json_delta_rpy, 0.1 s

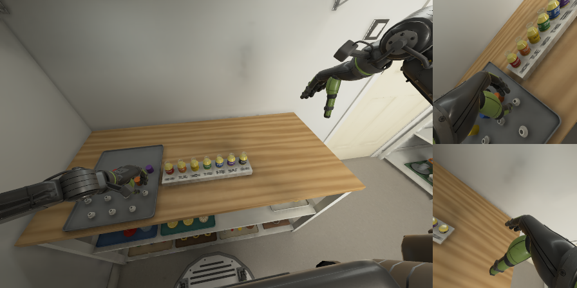R 469 -392 1120, 0 0 -100, 100 0 0, 96, tips 15 -12 123, 21 106 124, 4 106 125, -13 107 122, -28 104 102. L 419 238 847, 0 0 -100, -94 35 0, 22, tips 15 -28 124, 24 -65 125, 6 -65 125, -10 -40 66, -21 -39 59. Base. Camera 102 -13 1361, 69 -11 -71, -15 -99 0

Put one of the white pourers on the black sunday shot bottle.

{"left": {"position": {"x": -0.4, "y": 0.0, "z": -3.5}}}
